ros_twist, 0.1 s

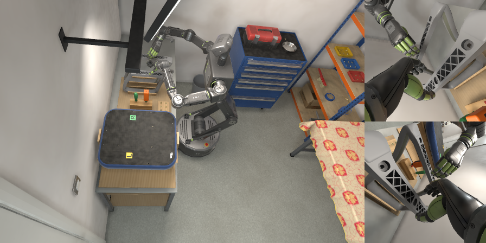R 552 -250 1083, 58 0 -82, 1 100 0, 66, tips 15 6 125, 21 87 125, 4 87 125, -12 87 122, -26 85 110. L 554 -64 1085, 57 0 -82, 2 100 1, 68, tips 15 -6 125, 21 -89 126, 4 -89 125, -12 -89 122, -28 -88 109. Base. Camera 535 1282 2486, -13 -52 -84, -99 4 13

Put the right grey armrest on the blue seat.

right_twist: {linear: {x: 0.061, y: -0.002, z: -0.096}, angular: {x: 0.00, y: 0.00, z: 0.00}}
right_gripper: {position: 0.059}
right_thumb: {thumb_x: 0.000, thumb_y: 0.018, thumb_z: 0.000}
right_index: {index_x: 0.000, index_y: -0.019, index_z: -0.004}
right_middle: {middle_x: 0.000, middle_y: 0.000, middle_z: 0.000}
right_ring: {ring_x: 0.000, ring_y: 0.000, ring_z: 0.000}
right_little: {little_x: 0.000, little_y: 0.000, little_z: 0.000}
left_twist: {linear: {x: 0.069, y: 0.002, z: -0.097}, angular: {x: 0.00, y: 0.00, z: 0.00}}
left_gripper: {position: 0.064}
left_thumb: {thumb_x: 0.000, thumb_y: -0.015, thumb_z: 0.000}
left_index: {index_x: 0.000, index_y: 0.000, index_z: 0.000}
left_middle: {middle_x: 0.000, middle_y: 0.000, middle_z: 0.000}
left_ring: {ring_x: 0.000, ring_y: 0.000, ring_z: 0.000}
left_little: {little_x: 0.000, little_y: 0.000, little_z: 0.000}
cmd_vel: {linear: {x: 0.000, y: 0.000}, angular: {z: 0.00}}
